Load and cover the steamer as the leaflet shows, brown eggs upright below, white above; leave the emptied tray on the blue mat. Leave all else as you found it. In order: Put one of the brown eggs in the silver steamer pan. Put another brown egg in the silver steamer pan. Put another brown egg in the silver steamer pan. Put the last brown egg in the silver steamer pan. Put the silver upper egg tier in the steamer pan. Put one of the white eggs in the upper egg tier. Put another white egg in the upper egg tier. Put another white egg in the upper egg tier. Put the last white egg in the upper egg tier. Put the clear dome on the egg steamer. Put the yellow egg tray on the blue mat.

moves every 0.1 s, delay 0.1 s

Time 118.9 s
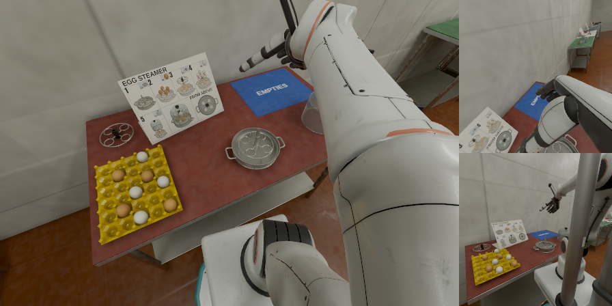C553 R527578395447567553572502569136t521485675i530648677m506649678r482650673l460647646e526541234

hold
Ri499500500m500498500
Ri497500500m500473498r500485502l500497502
Ri494500500m501437479r501441491l502469509
Ri493500499m502424446r502417458l509424494
Rm503447440r503431425l510415454
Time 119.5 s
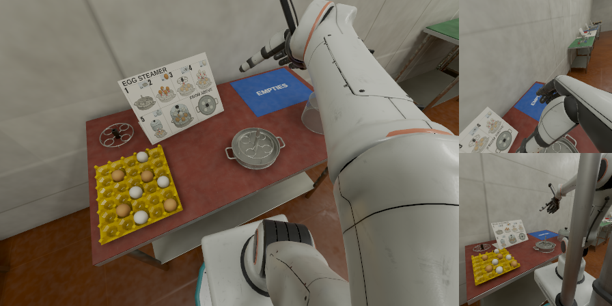C553 R527578395447567553572502569117t521484675i525648677m506598665r483606670l462625654e526541234

Rm502479458r502470436l506447436
Rm501495485l501487452
Rm500498491r501500492l500501482
Rm500500494r501500497l501499495
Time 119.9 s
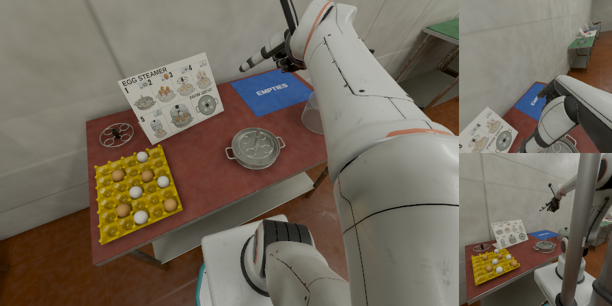C553 R527578395447567553572502569097t521484675i522643678m509562612r485557596l469554590e526541234

Rm500500495l501500497
R500500500500499499500
R499501500499498498500l501501498
R499502501499497497500l501501498
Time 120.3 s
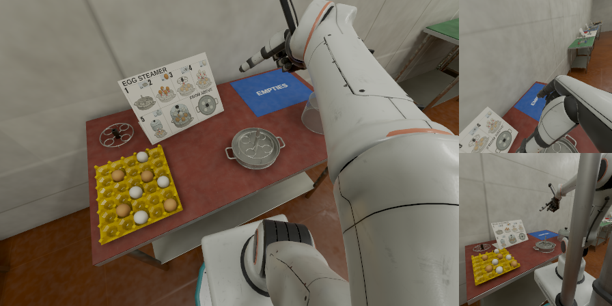C553 R527578395447567552571502570097t521484675i522643678m509562606r486557594l470554587e526541234

R498503501499496496500
R497504501499495494500l500501499
R496505501498494493500
R496506502498492492500
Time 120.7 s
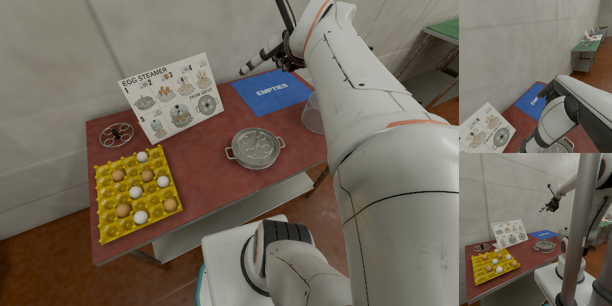C553 R526580395450572547567498575097t521484675i522643678m509562606r486557594l470555585e527540236

R496506502498491491500
R496506502498490490500
R495507502498489490500
R495509502498488489500
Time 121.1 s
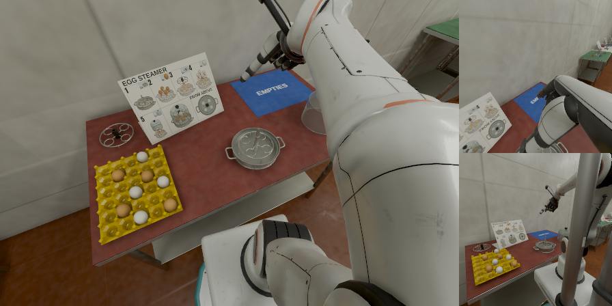C553 R525583395455581538554492584097t521484675i522643678m509562606r486557594l470555585e528539240

R495509502498486488500
R495508502498486488500
R495509502498485487500
R495509502499484487500
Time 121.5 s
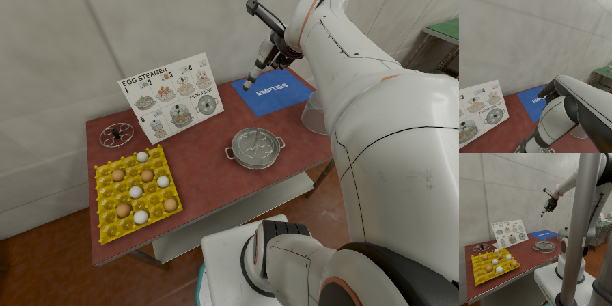C553 R523588396464589526534486593097t521484675i522643678m509562606r486557594l470555585e528537245

R495509502499483487500
R495509502499482487500
R495508503499482486500
R496509504500482486500
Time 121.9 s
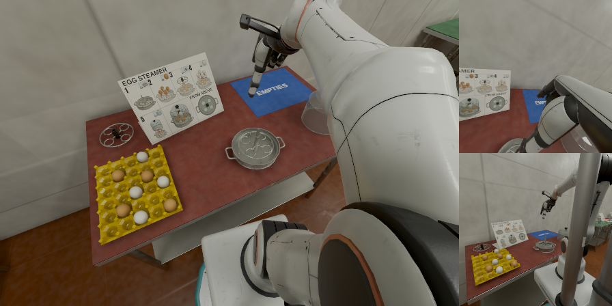C553 R521592396478596517505484599097t521484675i522643678m509562606r486557594l470555585e529535251

R496508504501481487500
R497508504501481488500
R497507504501482489500
R497507505501482489500
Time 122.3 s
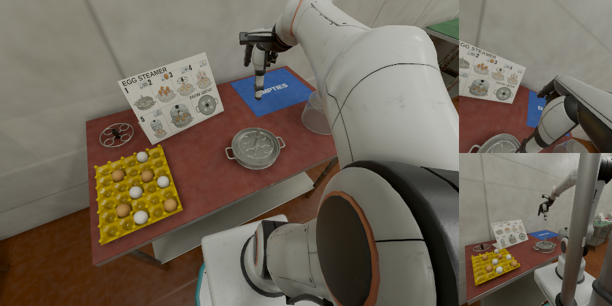C553 R520596398494599514473485595097t521484675i522643678m509562606r486557594l470555585e530534257

R496506505502482489500
R497506505502482489500
R497506505502483491500
R497504506503483492500
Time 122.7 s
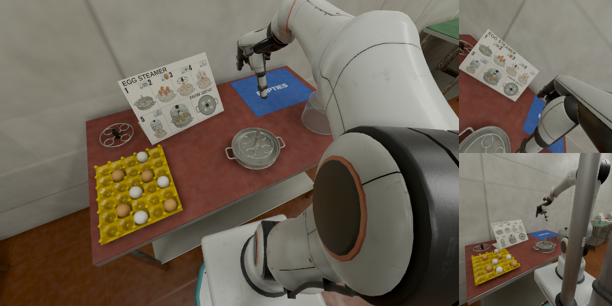C553 R519599400507598516446490584097t521484675i522643678m509562606r486557594l470555585e531533263

R497505506503484492500
R498504506503486492500
R497504506503487493500
R497503505503488495500
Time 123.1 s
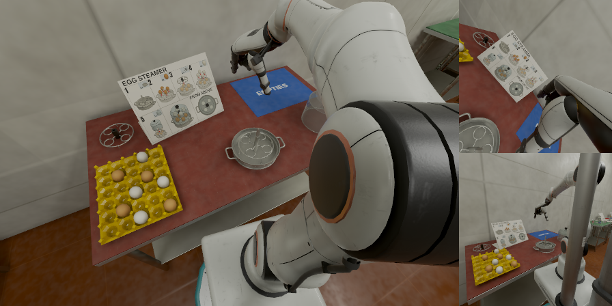C553 R518601403515596523427495568097t521484675i522643678m509562606r486557594l470555585e531533267

R498502505502489495500
R499502504502490496500
R498502503502491497500
R498501503502493497500
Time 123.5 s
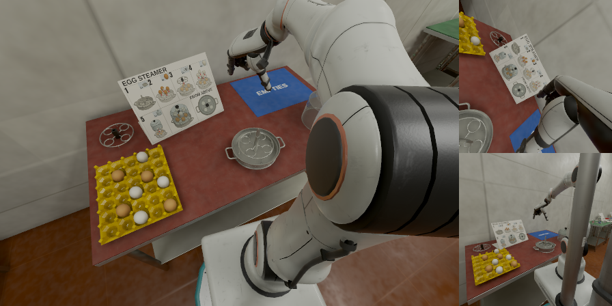C553 R517602406517594530416498555097t521484675i522643678m509562606r486557594l470555585e531533271

R499500503501495497500
R500500501501497498500
R500500500
hold
